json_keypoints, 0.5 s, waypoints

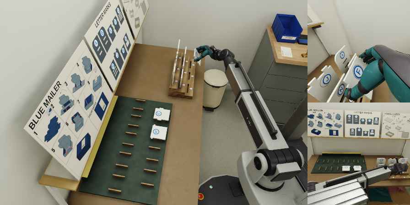R 138 -824 193, 73 -32 -60, -36 -93 6, 89, tips 15 -5 122, 21 101 120, 4 98 123, -12 100 119, -29 96 101. Base. Camera 676 371 1139, -14 -65 -75, -98 19 3
{"arm": {"points": [50.1, -786.2, 265.6, 157.2, -773.1, 189.8, 118.3, -875.1, 196.1], "thumb": [15.2, -4.8, 122.5], "index": [21.3, 100.9, 119.7], "middle": [4.0, 98.2, 123.1], "ring": [-12.2, 99.8, 119.0], "little": [-28.6, 96.5, 101.2]}, "base": [0.0, 0.0, 0.000]}

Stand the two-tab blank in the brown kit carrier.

{"arm": {"points": [32.1, -875.0, 178.3, 152.0, -876.6, 130.9, 116.4, -963.7, 137.7], "thumb": [15.2, 8.2, 123.8], "index": [21.2, 92.5, 121.7], "middle": [4.0, 98.0, 123.1], "ring": [-12.0, 95.5, 119.8], "little": [-28.6, 96.4, 101.2]}, "base": [0.1, 0.0, 0.000]}
